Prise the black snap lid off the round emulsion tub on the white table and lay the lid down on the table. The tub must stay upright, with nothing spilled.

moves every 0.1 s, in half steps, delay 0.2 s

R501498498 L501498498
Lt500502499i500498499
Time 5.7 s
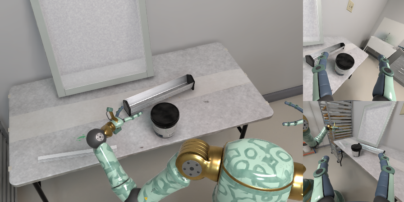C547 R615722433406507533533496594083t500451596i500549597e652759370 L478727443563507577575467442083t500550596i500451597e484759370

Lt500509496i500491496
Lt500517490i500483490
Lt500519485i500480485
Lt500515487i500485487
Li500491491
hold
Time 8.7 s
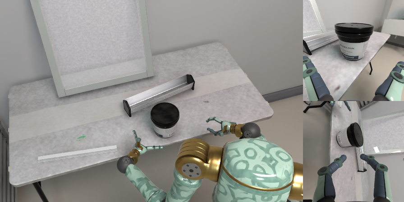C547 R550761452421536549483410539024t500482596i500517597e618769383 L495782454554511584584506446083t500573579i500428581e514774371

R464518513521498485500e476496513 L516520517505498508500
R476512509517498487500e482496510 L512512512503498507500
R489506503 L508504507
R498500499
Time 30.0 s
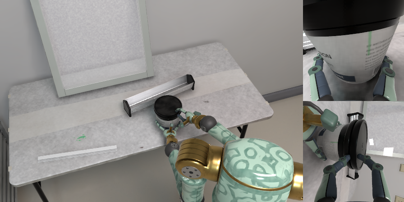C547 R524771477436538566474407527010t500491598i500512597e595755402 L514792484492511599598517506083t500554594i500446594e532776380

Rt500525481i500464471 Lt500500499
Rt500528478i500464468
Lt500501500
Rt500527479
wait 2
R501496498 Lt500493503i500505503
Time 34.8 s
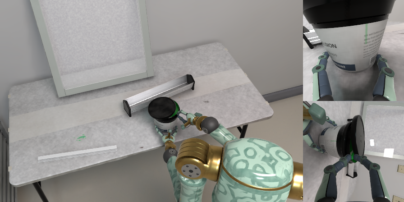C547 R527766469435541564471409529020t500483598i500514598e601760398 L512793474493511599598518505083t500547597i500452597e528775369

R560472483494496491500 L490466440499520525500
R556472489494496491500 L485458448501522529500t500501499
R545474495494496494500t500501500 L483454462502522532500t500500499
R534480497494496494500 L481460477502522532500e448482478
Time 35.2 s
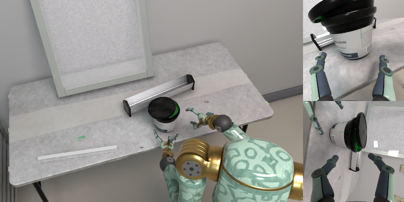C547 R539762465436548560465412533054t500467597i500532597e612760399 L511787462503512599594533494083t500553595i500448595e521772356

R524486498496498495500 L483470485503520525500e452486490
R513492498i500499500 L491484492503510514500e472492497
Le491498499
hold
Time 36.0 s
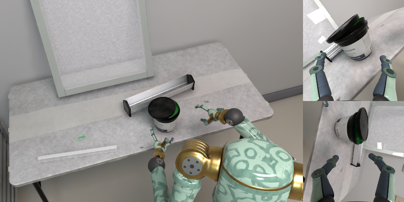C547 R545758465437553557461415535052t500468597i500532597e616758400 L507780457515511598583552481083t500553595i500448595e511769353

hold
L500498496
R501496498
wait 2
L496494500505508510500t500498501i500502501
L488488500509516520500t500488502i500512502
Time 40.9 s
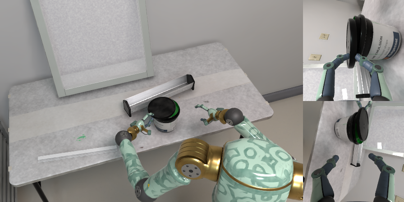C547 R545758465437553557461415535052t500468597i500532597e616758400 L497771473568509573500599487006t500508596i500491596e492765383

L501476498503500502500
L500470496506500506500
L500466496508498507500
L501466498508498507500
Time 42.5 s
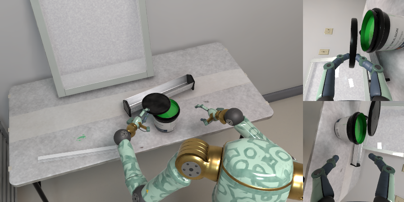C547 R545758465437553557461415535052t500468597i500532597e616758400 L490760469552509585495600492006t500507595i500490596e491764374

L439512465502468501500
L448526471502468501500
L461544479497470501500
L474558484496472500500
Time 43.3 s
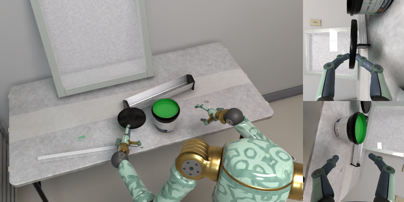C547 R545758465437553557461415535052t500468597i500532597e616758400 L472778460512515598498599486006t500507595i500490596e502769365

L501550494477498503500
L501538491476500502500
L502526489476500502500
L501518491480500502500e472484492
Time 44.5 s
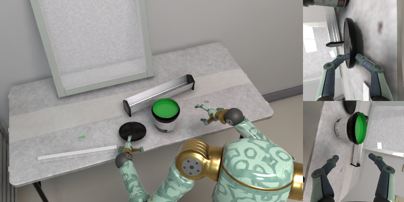C547 R545758465437553557461415535052t500468597i500532597e616758400 L473793459509549587495587451008t500509596i500490596e493764363

L502500508470500503500t500511499i500489500
L502500508470500503500t500523500i500478500
L502498508470500503500i500481501
L502496508472500504500
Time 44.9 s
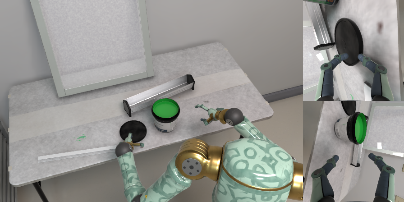C547 R545758465437553557461415535052t500468597i500532597e616758400 L473794460508567573493574433030t500521596i500480597e488762368

L501498505479500504500t500509500i500495500
L501496505487500502500t500509500
L501494505t500509500
L502494504t500509500
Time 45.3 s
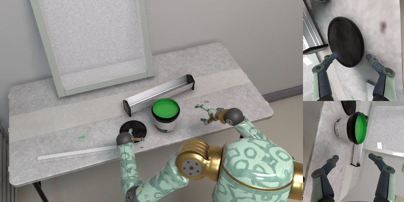C547 R545758465437553557461415535052t500468597i500532597e616758400 L473793462506578562492562422051t500529596i500468597e485759374

L503494502
L502494501t500506500
L502496497
L501496491
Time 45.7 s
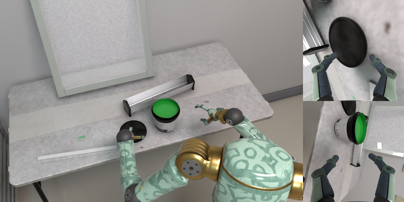C547 R545758465437553557461415535052t500468597i500532597e616758400 L473792463506579561492562422057t500535596i500467597e484759375

L499498486
L498498480t500501500
L498492473504500500500
L498484464510500499500t500500499
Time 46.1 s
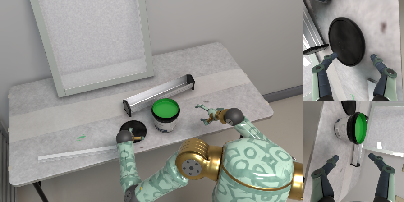C547 R545758465437553557461415535052t500468597i500532597e616758400 L473792461506579561492562422058t500536597i500467597e484759372

L498468454514500499500t500497500
L496452449517500499500
L496442453515500498500t500497500
L498440461515500498500
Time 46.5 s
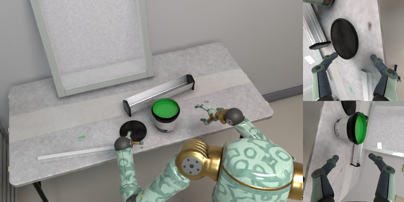C547 R545758465437553557461415535052t500468597i500532597e616758400 L472786452507572569492569428056t500535596i500467597e486758361

L501450472514500499500
L500464481512500500500
L499480490507500500500
hold
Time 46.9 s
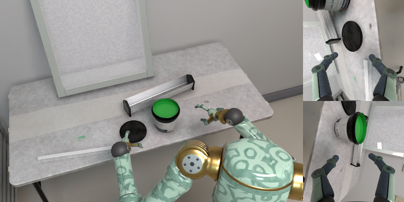C547 R545758465437553557461415535052t500468597i500532597e616758400 L471775446507565576493576435055t500533596i500467597e487756354

hold
hold
hold
hold
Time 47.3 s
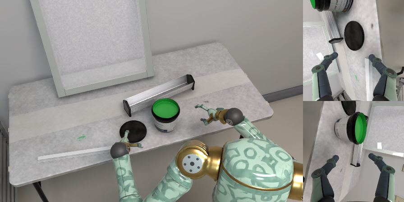C547 R545758465437553557461415535052t500468597i500532597e616758400 L471775445507564576493577436055t500533596i500467597e488756353

hold
hold
hold
hold
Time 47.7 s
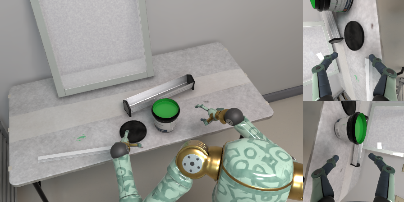C547 R545758465437553557461415535052t500468597i500532597e616758400 L471775446507564576493577436055t500533596i500467597e488756353

hold
hold
hold
hold
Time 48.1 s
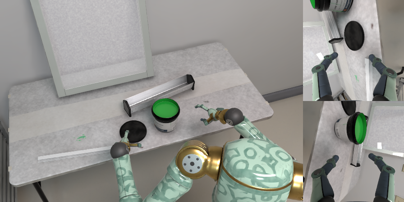C547 R545758465437553557461415535052t500468597i500532597e616758400 L471775446507564576493577436055t500533596i500467597e488756353

done
